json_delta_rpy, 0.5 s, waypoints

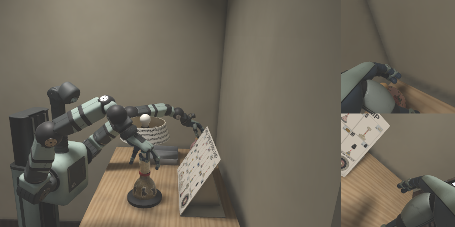R 531 -184 1006, 0 0 -100, 100 0 0, 81, tips 13 -11 103, 20 89 104, 5 90 105, -9 33 56. L 628 536 879, 55 -14 -82, -25 -97 0, 64, tips 13 -1 104, 20 -78 105, 5 -78 105, -8 -34 55. Base. Camera 845 -1048 1457, -24 93 -27, 97 26 3

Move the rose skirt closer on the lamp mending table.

{"right": {"position": {"x": -0.5, "y": 0.4, "z": 0.4}, "rotation": {"roll": 0.0, "pitch": -0.1, "yaw": 0.0}, "thumb": {"thumb_x": -0.1, "thumb_y": 0.3, "thumb_z": 0.1}, "index": {"index_x": 0.1, "index_y": 0.1, "index_z": 0.0}, "middle": {"middle_x": 0.1, "middle_y": 0.0, "middle_z": 0.0}, "ring": {"ring_x": 0.0, "ring_y": 0.0, "ring_z": -0.1}}, "left": {"position": {"x": -72.7, "y": 94.1, "z": -2.7}, "rotation": {"roll": 0.0, "pitch": -0.1, "yaw": 0.0}, "grip": 0.80, "thumb": {"thumb_x": 0.1, "thumb_y": 0.6, "thumb_z": 0.3}, "index": {"index_x": 0.0, "index_y": -0.2, "index_z": 0.0}, "middle": {"middle_x": 0.0, "middle_y": -0.2, "middle_z": 0.0}, "ring": {"ring_x": 0.0, "ring_y": 0.0, "ring_z": 0.1}}, "base": {"forward": -0.1, "left": 0.0, "turn_left": 0.0}}
